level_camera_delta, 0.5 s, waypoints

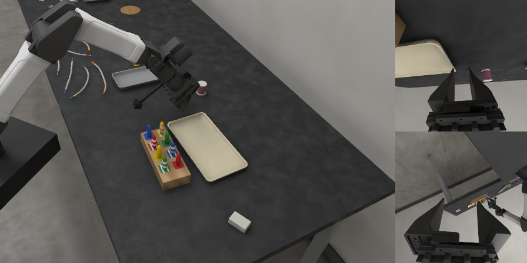R -458 651 201, 46 69 56, -28 -49 83, 75. L 7 737 884, 55 79 27, -45 1 89, 32. Camera 780, 5 69 72, 100 -8 0

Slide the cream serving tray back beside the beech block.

R500500500500500500500 L429415464502500497500
